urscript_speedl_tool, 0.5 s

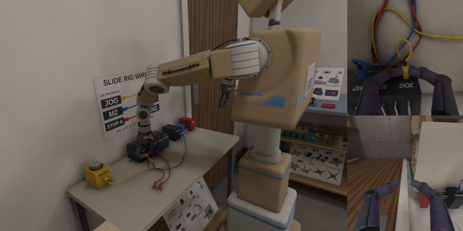R 289 388 1286, -16 98 13, -62 0 -79, 26, tips 0 -21 146, 0 21 146. L -170 519 922, -6 100 5, -64 0 -77, 7, tips 0 13 129, 0 -10 130. Base. Camera 550, -2 32 95, 100 6 0

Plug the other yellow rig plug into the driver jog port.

speedl(in_tool([-0.002, 0.000, 0.001, 0.00, 0.00, 0.00]), a=5) # right
rq_move(203) # right
set_thumb([0.000, 0.000, 0.000]) # right
set_index([0.000, 0.000, 0.000]) # right
speedl(in_tool([0.020, -0.002, 0.000, 0.00, 0.00, 0.00]), a=5) # left
rq_move(255) # left
set_thumb([0.000, 0.000, 0.000]) # left
set_index([0.000, 0.000, 0.000]) # left
set_base([0.000, 0.000, 0.000])
